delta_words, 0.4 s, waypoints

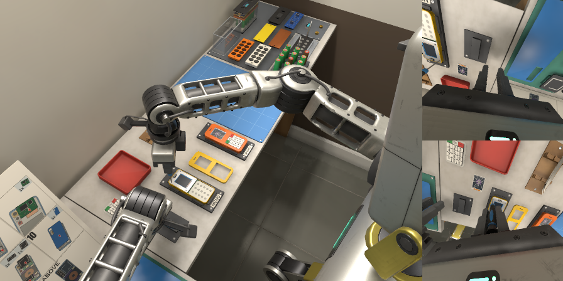R -85 651 425, 0 100 -1, -2 1 100, 16. L -118 698 273, -10 98 18, -47 11 -87, 20. Base. Camera 759, 2 79 61, 100 -3 0

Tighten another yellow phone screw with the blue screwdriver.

R right 1 down 3 away 4 cw 55 close 16 L right 0 B500500500
